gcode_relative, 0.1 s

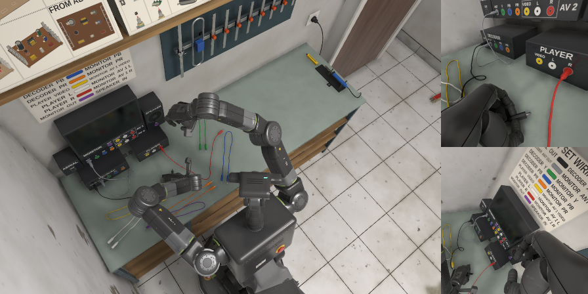R 501 58 527, 0 0 -100, 87 50 0, 8, tips 18 31 106, 18 64 108, 7 43 74, -10 40 66, -22 39 60. L 552 97 -2, 44 -24 -87, -47 -88 0, 0, tips 18 -35 106, 20 -56 107, 7 -43 69, -10 -40 61, -21 -40 55. Base. Camera -46 344 1604, 33 -30 -89, -58 -81 6

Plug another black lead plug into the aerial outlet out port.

T1 G91 G1 X0.0 Y0.0 Z0.0 A0.0 B0.0 C0.0 S8.4
T2 G91 G1 X-0.3 Y1.9 Z7.0 A0.0 B0.0 C0.0 S0.5
T2 M100 (thumb) -0.6 3.1 2.0
T2 M100 (index) -0.8 -2.3 1.7
T2 M100 (middle) 0.0 0.0 -1.2
T2 M100 (ring) 0.0 0.0 -1.1
T2 M100 (little) -0.4 0.1 -1.6
